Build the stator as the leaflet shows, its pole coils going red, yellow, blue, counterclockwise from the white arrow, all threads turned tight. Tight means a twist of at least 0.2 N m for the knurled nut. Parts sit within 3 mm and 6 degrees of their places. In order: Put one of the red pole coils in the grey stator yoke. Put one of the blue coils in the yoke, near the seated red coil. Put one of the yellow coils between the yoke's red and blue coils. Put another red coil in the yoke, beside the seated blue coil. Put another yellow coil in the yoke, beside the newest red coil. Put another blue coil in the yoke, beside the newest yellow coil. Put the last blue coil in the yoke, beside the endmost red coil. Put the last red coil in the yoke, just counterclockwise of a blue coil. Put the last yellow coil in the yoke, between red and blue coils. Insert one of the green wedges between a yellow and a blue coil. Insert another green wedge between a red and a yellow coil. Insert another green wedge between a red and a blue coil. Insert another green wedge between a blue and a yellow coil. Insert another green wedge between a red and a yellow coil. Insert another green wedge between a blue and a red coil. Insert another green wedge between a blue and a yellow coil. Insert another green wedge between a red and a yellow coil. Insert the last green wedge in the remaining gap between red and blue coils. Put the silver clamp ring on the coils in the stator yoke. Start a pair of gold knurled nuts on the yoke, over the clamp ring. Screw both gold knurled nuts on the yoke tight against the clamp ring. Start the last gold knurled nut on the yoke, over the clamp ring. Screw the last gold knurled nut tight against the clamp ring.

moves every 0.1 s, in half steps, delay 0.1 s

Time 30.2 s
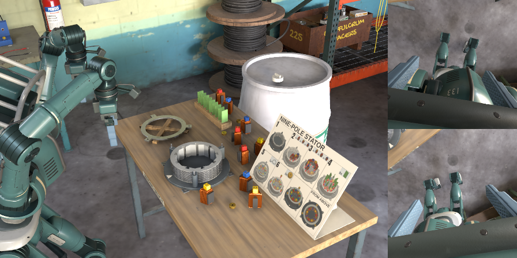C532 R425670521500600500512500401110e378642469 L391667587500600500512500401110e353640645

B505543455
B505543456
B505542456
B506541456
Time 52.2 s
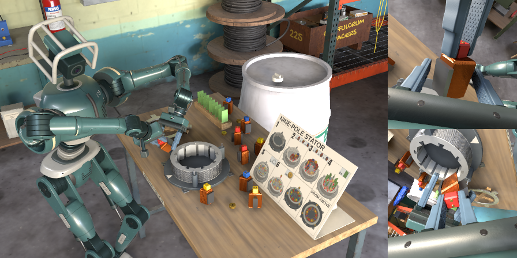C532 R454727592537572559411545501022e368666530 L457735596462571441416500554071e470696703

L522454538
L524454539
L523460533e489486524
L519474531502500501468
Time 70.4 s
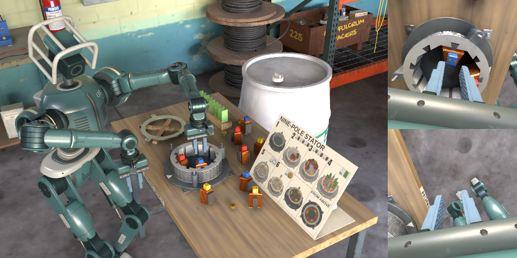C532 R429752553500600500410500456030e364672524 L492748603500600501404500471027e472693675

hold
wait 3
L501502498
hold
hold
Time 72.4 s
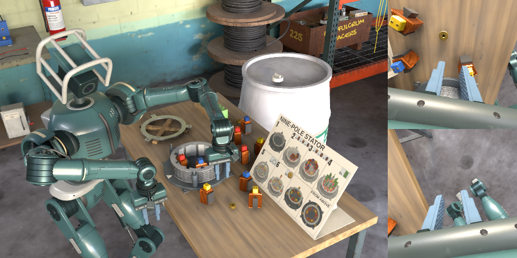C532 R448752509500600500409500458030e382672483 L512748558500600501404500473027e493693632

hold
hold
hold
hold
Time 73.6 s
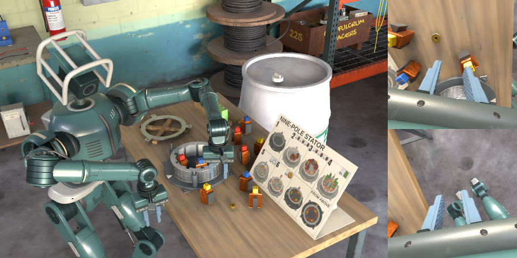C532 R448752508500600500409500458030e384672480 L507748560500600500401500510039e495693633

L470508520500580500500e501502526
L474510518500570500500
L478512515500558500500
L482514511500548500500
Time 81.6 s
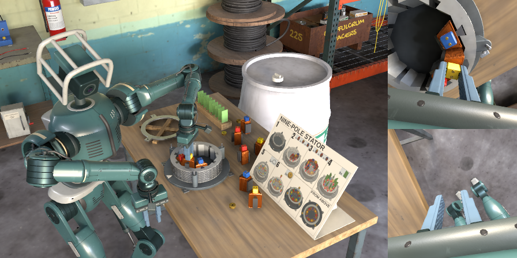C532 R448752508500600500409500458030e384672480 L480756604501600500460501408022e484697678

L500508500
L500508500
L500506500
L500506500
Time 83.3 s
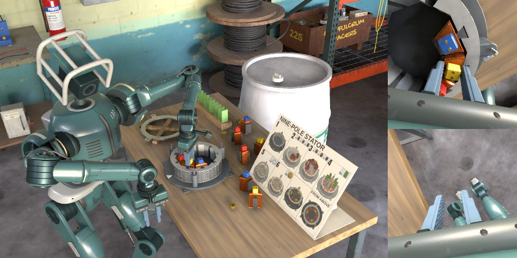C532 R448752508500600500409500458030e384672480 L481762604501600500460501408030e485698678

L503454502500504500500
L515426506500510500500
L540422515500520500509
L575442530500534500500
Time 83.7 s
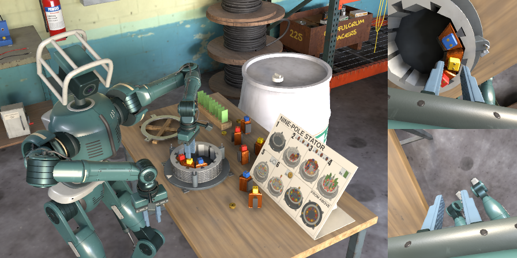C532 R448752508500600500409500458030e384672480 L482753604501600500457500410030e484696679

L601470541500546500500
L613488545498554499500e485508523
L616502547501558498500e491508516
L616512547501558498500e498504503
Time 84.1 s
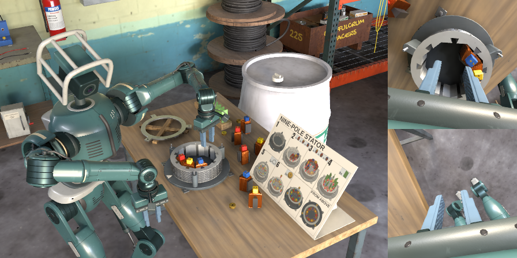C532 R448752508500600500409500458030e383672480 L503745613500600499429499430039e480697684

L615520548501558498500
L614524546499556497500
L606528543502552497500
L596532538502542497500
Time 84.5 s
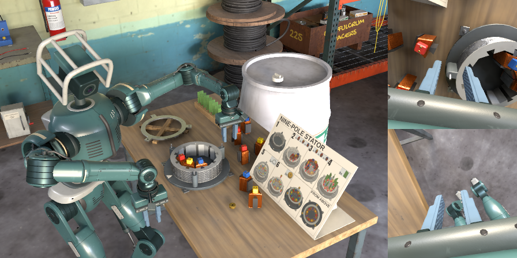C532 R448752508500600500409500458030e383672480 L526748623499600499407499464039e481698684

L575530530502532497500
L548528520501520498500
L526520510501510498500
hold
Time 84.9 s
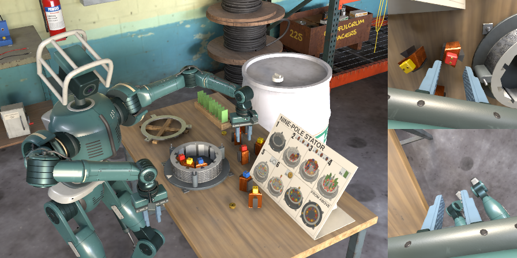C532 R448752508500600500409500458030e383672480 L539754629499600499401499483039e484699680

L503502499
hold
hold
L500508500
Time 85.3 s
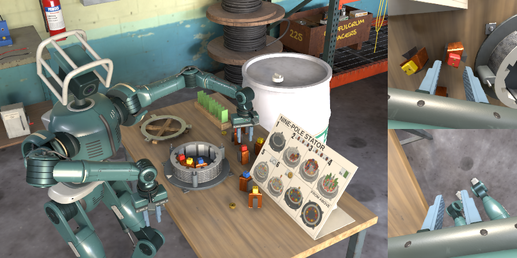C532 R448752508500600500409500458030e383672480 L539755629500600499401500484039e484699679

L498520499
L497536498500502500500
L497546496
L499540497
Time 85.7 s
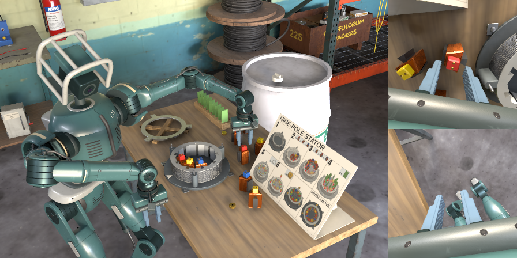C532 R448752508500600500409500458030e383672480 L539760629500600500401500485039e484701679

L498528499e501500498
L498514499
hold
hold
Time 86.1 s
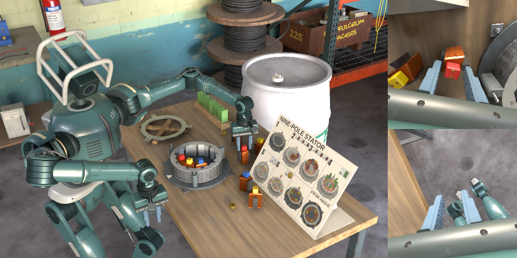C532 R448752508500600500409500458030e384672480 L539765629500600500401500485039e484701679

L500500500500502500461
hold
L500500500500500500500
hold
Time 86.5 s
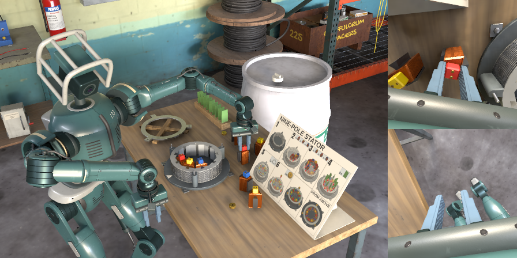C532 R448752508500600500409500458030e384672480 L539765629500600500401500486024e484701679

hold
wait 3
L500482500
L498464499500496500500
L494432494498478499500
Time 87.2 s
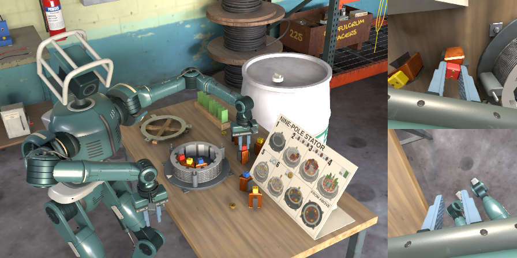C532 R448752508500600500409500458030e384672480 L539765629499600500401499485022e484701679

L482412492500456500500
L468414484500430500500
L454432479500412500500
L449448476499402502500e492486509
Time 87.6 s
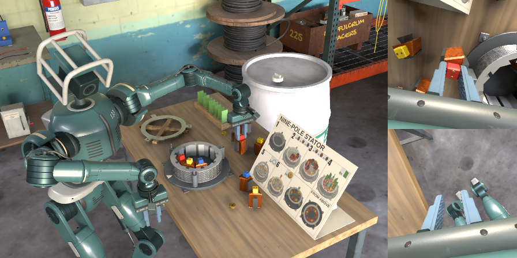C532 R448752508500600500409500458030e384672480 L534748626500600500414500450022e483698680

L448456478499400502500e493486508
L449460476499400502500e492482507
L447464475499400502500
L447464475499400502500
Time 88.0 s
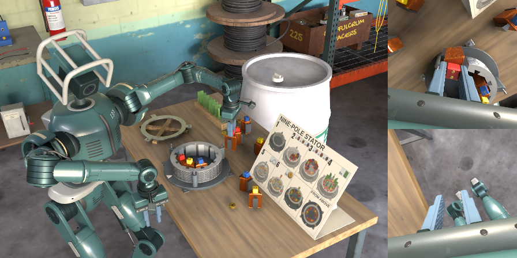C532 R448752508500600500409500458030e384672480 L524740621500600500468500405022e482695682

L445468476500402500500
L443470475500402500500
L438474472499400502500
L433484467499400502500e500484496
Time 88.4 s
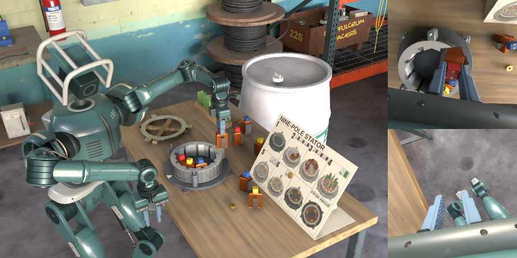C532 R448752508500600500409500458030e383672480 L512734616501600500537500407022e481694682

L431502468499406502500e500486496
L452540480499432502500e500502500
L477570492499462502500e501516503
L494570499499484502500
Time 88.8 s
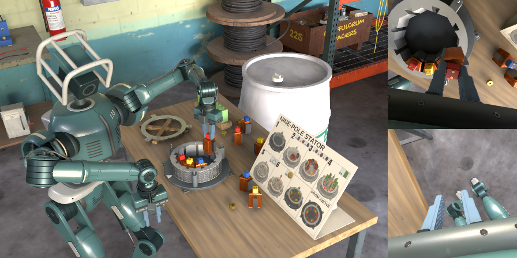C532 R448752508500600500409500458030e384672480 L501738610501600500581499441022e481692682

L498546499
L500520500
hold
hold
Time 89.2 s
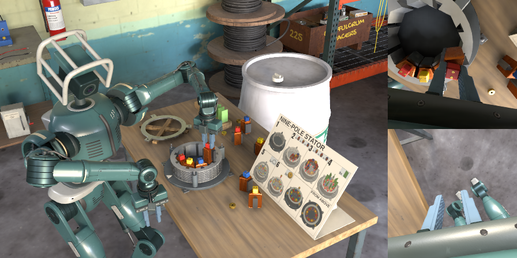C532 R448752508500600500409500458030e384672480 L501747610500600499583500445022e481695683

hold
L500498500
L499500502
L499504502
L499506502
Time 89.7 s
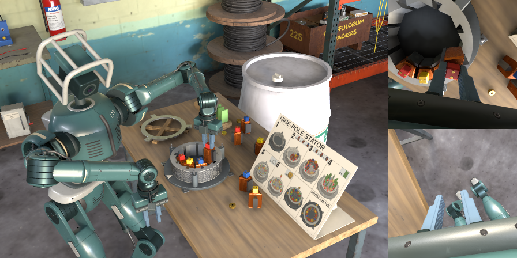C532 R448752508500600500409500458030e384672480 L501748611500600499583500445022e481695683

L500508500
L500508500
L498508499503500499500
L498506499
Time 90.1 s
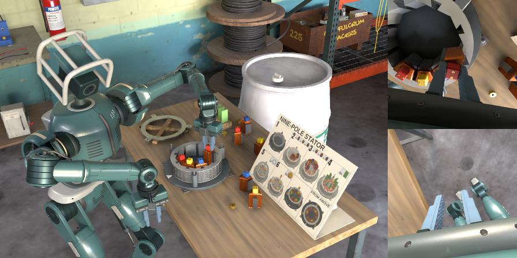C532 R448752508500600500409500458030e384672480 L501750611500600500583500445022e481696683

L498506499503500499500
L498508499
L498508499
L500508500501500498500
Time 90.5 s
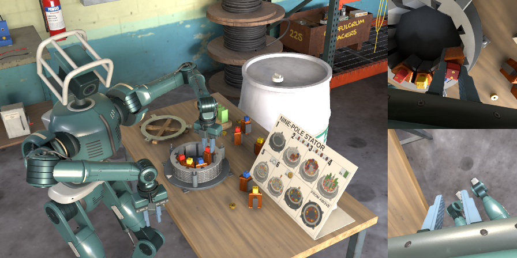C532 R448752508500600500409500458030e384672480 L500753610501600501583500445022e482696682

L500506500
L500506500
L500506500
L500508500
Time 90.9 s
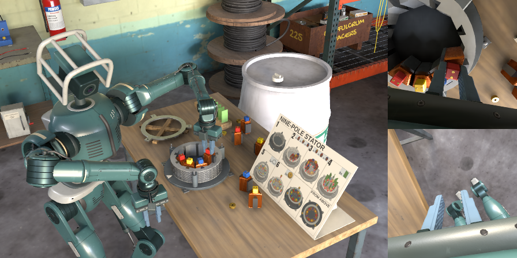C532 R448752508500600500409500458030e384672480 L501755610501600502583500445022e482697682

L500508500
L499508502
L500506500
L500506500
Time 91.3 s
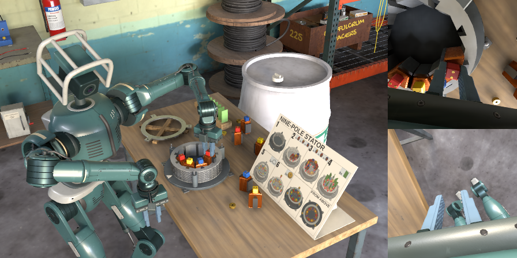C532 R448752508500600500409500458030e384672480 L501757610501600501583500444022e482697682

L500506500
L499508502
L499508502
L499508502
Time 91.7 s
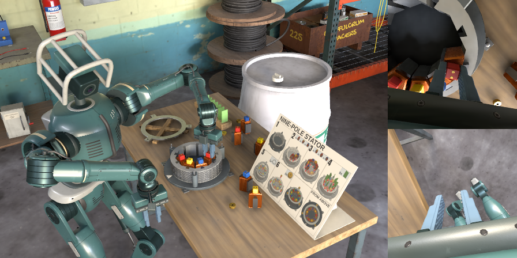C532 R448752508500600500409500458030e384672480 L501759610502600502583500445022e482698682

L500508500
L500508500
L499504502
L499500502
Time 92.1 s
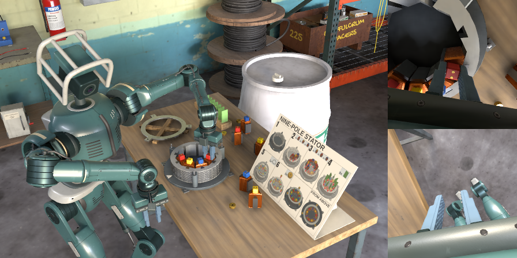C532 R448752508500600500409500458030e384672480 L501762610501600502583500445022e483699682

hold
hold
L499500502502498501510
L499500502502498501508
L500500500500500500500
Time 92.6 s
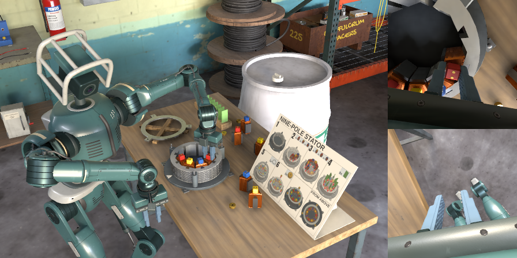C532 R448752508500600500409500458030e384672480 L501762610501600502583500445024e483699682

hold
L500492500
L499478502
L507454504500508500500
L522430510500522500500
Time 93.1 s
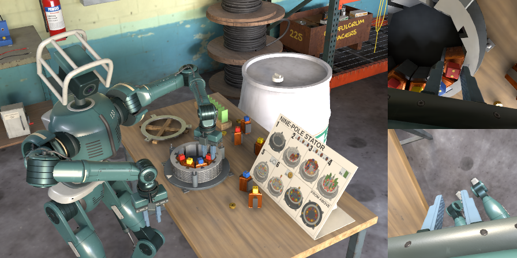C532 R448752508500600500409500458030e384672480 L501760611501600502583500445030e482699682

L549426523500542500509e492480507
L579442539500562500500
L601466552500578500500
L610484557500586500500
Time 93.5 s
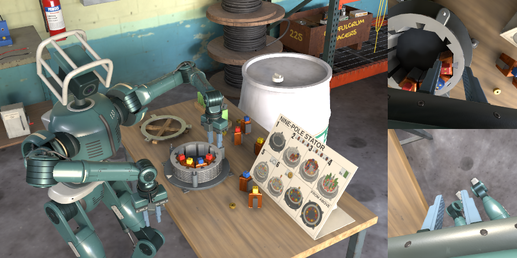C532 R448752508500600500409500458030e384672480 L510747615501600501565500424039e481696684

L612496558500592500500
L610502557501594498500
L610510557502592497500e516494475
L610520557504588497500
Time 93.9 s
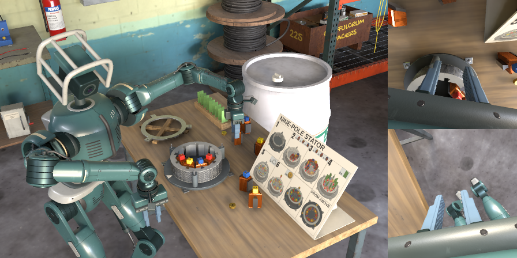C532 R448752508500600500409500458030e383672480 L532745628500600499507499400039e482697682

L605528554504580497500
L590536548503566499500
L567536535501550498500
L541534521501532498500
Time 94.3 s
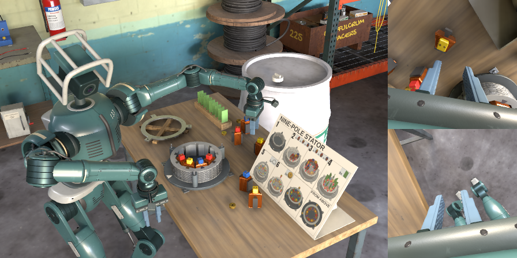C532 R448752508500600500409500458030e384672480 L553750639499600500452500412039e487697674

L520526509501518498500
L508514502
hold
hold
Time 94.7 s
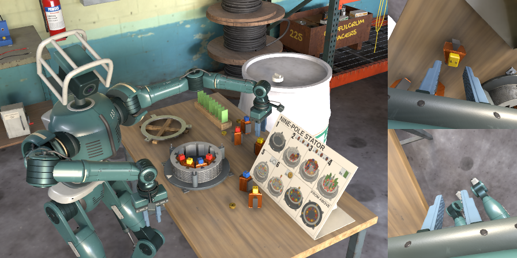C532 R448752508500600500409500458030e384672480 L558755642499600500439500421039e489699670

hold
L500508500
L498518499
L498534499
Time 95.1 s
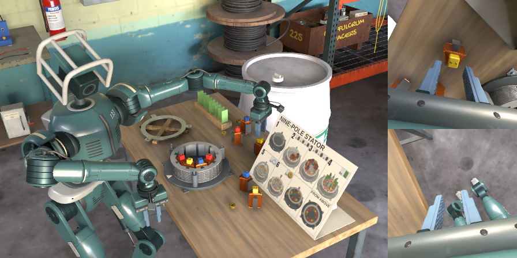C532 R448752508500600500409500458030e384672480 L558756642500600500439500421039e489699670

L499544497
L501540498
L499528497
L500514500
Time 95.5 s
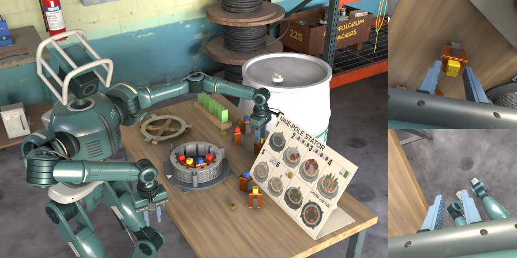C532 R448752508500600500409500458030e384672480 L558764642500600500439500421039e489702670

hold
hold
L500500500500500500461
hold
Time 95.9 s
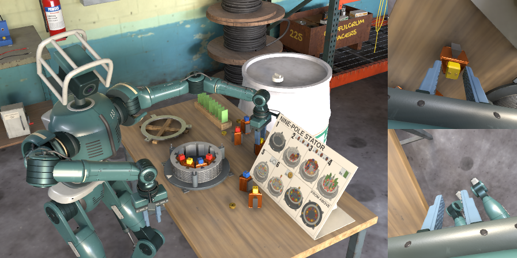C532 R448752508500600500409500458030e384672480 L558765642500600500439500421039e489703670

hold
hold
hold
hold
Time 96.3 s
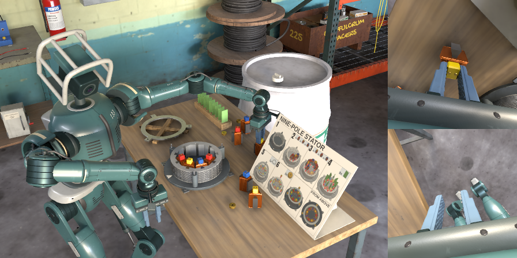C532 R448752508500600500409500458030e384672480 L558765642500600500439500421020e489703670

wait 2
L498484499501498498500e498488503
L494464499501494498500e495480509
L482432492498488499500e490472517
L462408486498480499500
L442400477498472499500
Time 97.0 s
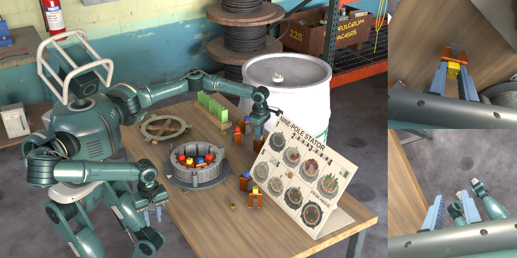C532 R449752508500600500409500458030e384672480 L557761642500600501441501419020e488699672

L426404472500466500500
L413414467499462502500
L405422465499460502500
L397432463499460502500
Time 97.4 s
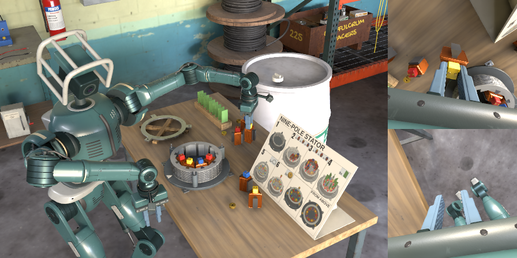C532 R448752508500600500409500458030e384672480 L542740636501600501463501407020e483695680

L393440463499462502500e477488528
L387454460499462502500
L386472459500462500500
L395508462500466500500
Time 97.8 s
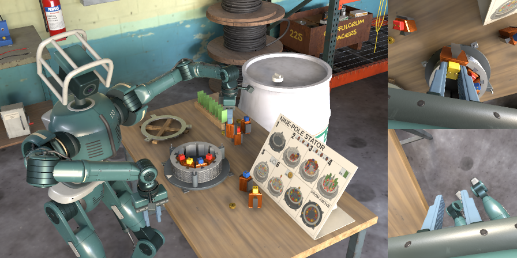C532 R448752508500600500409500458030e384672480 L521728628500600501490501401020e479693686

L412546469499472502500
L446576481499482502500
L476584494499490502500
L494570499
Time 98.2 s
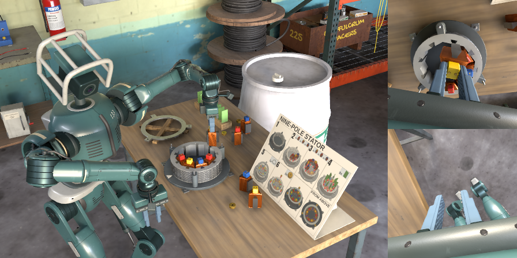C532 R448752508500600500409500458030e384672480 L504736621501600501510501400020e477696689

L500544500
L500518500
hold
hold
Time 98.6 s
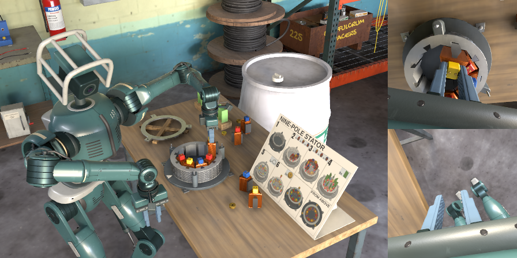C532 R448752508500600500409500458030e384672480 L503747621500600501512501401020e476699690

hold
L498498499
L497500501
L497504501
L497506501
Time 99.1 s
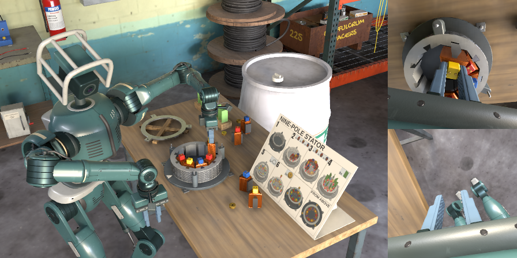C532 R448752508500600500409500458030e384672480 L503748621500600501512501401020e476699690

L498506499
L500506500
L500508500
L500508500
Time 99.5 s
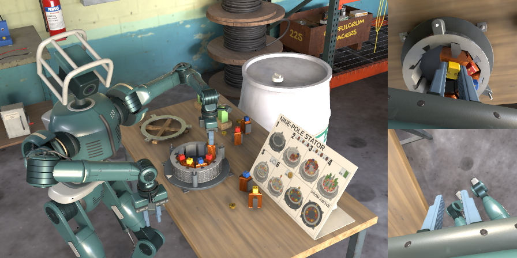C532 R448752508500600500409500458030e384672480 L503750621500600501512501401020e476700690

L498508499
L498506499
L499506502
L500506500
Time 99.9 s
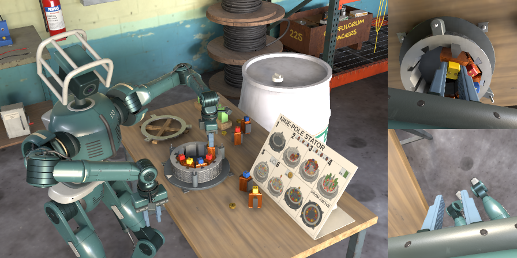C532 R448752508500600500409500458030e384672480 L503752621501600501512501401020e476700690

L500508500
L498508499
L499508502
L500506500
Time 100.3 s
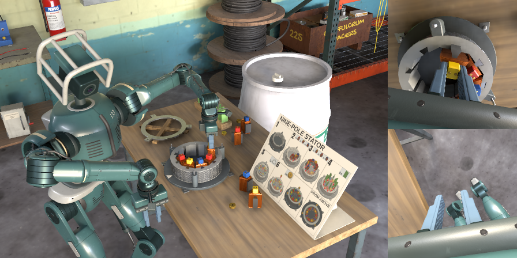C532 R448752508500600500409500458030e384672480 L503755622500600501512501401020e476701691

L500506500
L498508499
L498508499
L499508502
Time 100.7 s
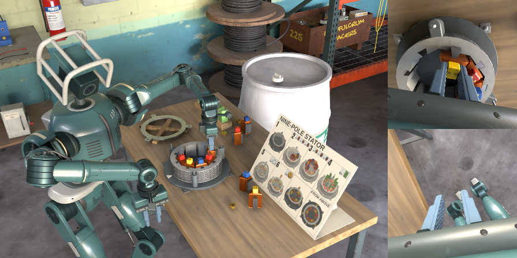C532 R448752508500600500409500458030e384672480 L503757622501600501512501401020e476701691

L500506500
L500506500
L500506500
L500508500e499496502
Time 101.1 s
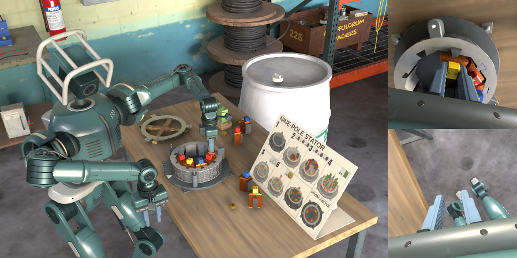C532 R448752508500600500409500458030e384672480 L503759622500600501512501401020e476702691

L500508500e499496502
L498506499e500496500
L498504499
hold
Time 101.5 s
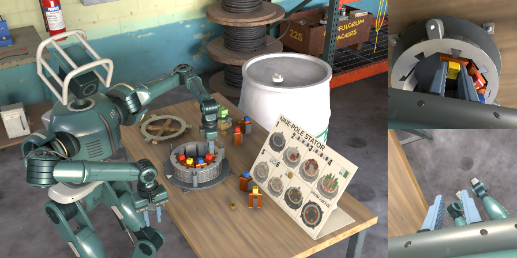C532 R448752508500600500409500458030e384672480 L503762621500600501512501401020e476702691

hold
L499502502500502500510
L499502502500502500507
L499500502500500500500
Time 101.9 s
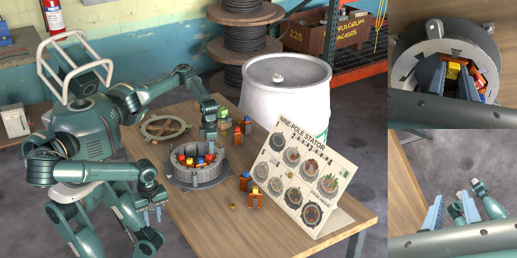C532 R448752508500600500409500458030e384672480 L503762622501600501511501401027e476701690

L500500500
L500498500
L500484500
L502462501
L509432509
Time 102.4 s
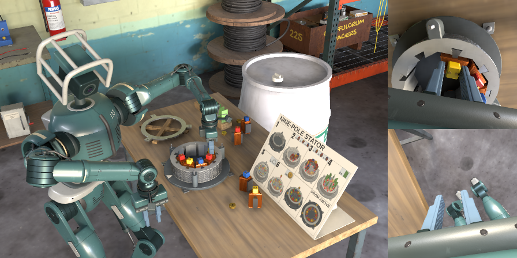C532 R448752508500600500409500458030e384672480 L503761622501600501511501401027e476701691

L519412527500498500512
L541422557500494500500
L561446587500492500500
L572472605500492500500
